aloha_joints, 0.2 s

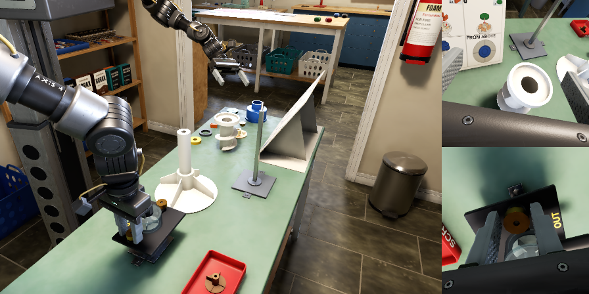R joints 49 57 -92 88 -52 -20 48, 392 -443 844, 0 0 -100, -92 39 0, 33. L joints 23 50 -48 90 -23 11 -128, 549 246 985, 53 -74 -41, -76 -63 17, 110. Torso joints 939. Base. Camera 649 -891 1356, -11 86 -51, 99 14 2
[0.403, 0.870, -0.837, 1.567, -0.400, 0.194, -2.237, 1.00, 0.861, 0.991, -1.609, 1.534, -0.900, -0.342, 0.829, 0.30, 0.939, 0.000, 0.000, 0.000]

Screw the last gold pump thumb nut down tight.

[0.403, 0.870, -0.837, 1.567, -0.400, 0.194, -2.236, 1.00, 0.911, 0.987, -1.686, 1.535, -0.872, -0.322, 0.343, 0.30, 0.939, 0.000, 0.000, 0.000]
